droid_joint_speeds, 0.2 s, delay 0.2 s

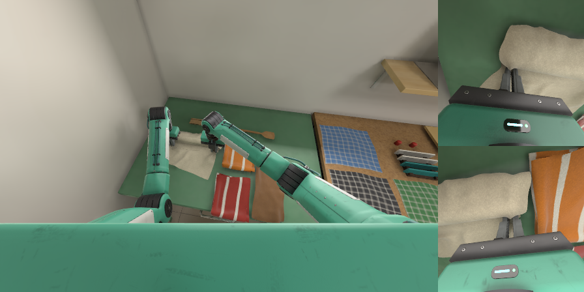R joints 41 3 -56 71 33 -94 60, 596 25 794, 3 0 -100, -18 -98 -1, 10. L joints 26 -6 7 78 -8 -102 -16, 637 245 794, 3 -1 -100, -18 -98 1, 4. Torso joints 725. Base. Head 0 55. Camera 126 0 1505, 57 0 -82, 0 -100 0

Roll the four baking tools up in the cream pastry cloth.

[0.00, -0.01, 0.00, 0.00, 0.00, -0.01, 0.01, 0.92, 0.00, 0.00, 0.00, 0.00, 0.00, 0.00, 0.00, 0.95, 0.000, 0.000, 0.000, 0.00, 0.00, 0.00]
